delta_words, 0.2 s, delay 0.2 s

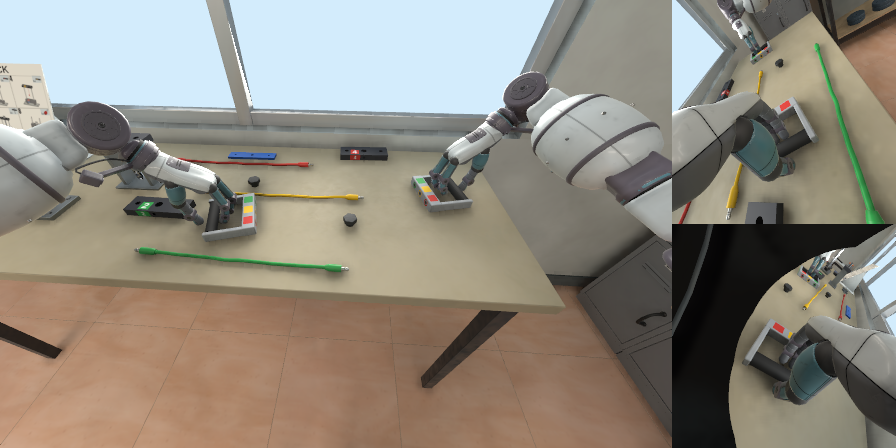R 332 419 572, 0 100 0, -99 0 -16, 38, tips 21 29 153, 30 87 155, 6 87 155. L -309 416 443, 0 100 1, -97 0 -23, 37, tips 21 -30 153, 29 -87 155, 6 -87 155. Base. Camera 440, 0 71 71, 100 0 0

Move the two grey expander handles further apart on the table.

R away 3 ccw 1 close 13t500503500i500490500m500491500 L right 0 close 14t500493500i500509500m500509500 B500500500
